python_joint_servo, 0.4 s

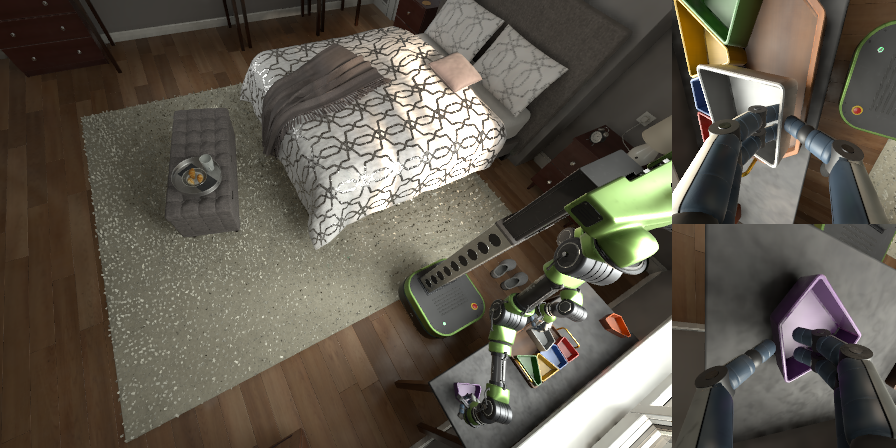R joints 42 10 76 -9 -66 -149, 438 -513 771, -11 31 -95, -32 89 33, 18, tips 0 -18 145, 12 17 146, -12 17 146. L joints -48 -14 107 12 -101 49, 333 1 810, 40 -2 -92, -92 -1 -40, 0, tips 0 8 143, 12 -8 146, -12 -8 146. Torso joints 699. Base. Camera 40 -1087 2152, -40 28 -87, 44 89 9
right.servo_j([0.740, 0.174, 1.322, -0.162, -1.149, -2.605])
right.gripper.move(0.018)
right.move_thumb(0.000, -0.018, 0.145)
right.move_index(0.012, 0.017, 0.146)
right.move_middle(-0.012, 0.017, 0.146)
left.servo_j([-0.836, -0.252, 1.874, 0.208, -1.768, 0.862])
left.gripper.move(0.000)
left.move_thumb(0.000, 0.008, 0.143)
left.move_index(0.012, -0.008, 0.146)
left.move_middle(-0.012, -0.008, 0.146)
torso.move(0.699)
base.move(0.000, 0.000, 0.000)

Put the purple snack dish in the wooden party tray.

right.servo_j([0.740, 0.181, 1.268, -0.166, -1.100, -2.596])
right.gripper.move(0.005)
right.move_thumb(0.000, -0.011, 0.145)
right.move_index(0.012, 0.011, 0.146)
right.move_middle(-0.012, 0.009, 0.147)
left.servo_j([-0.837, -0.248, 1.804, 0.204, -1.701, 0.848])
left.move_thumb(0.000, -0.018, 0.128)
left.move_index(0.012, 0.019, 0.131)
left.move_middle(-0.012, 0.018, 0.130)
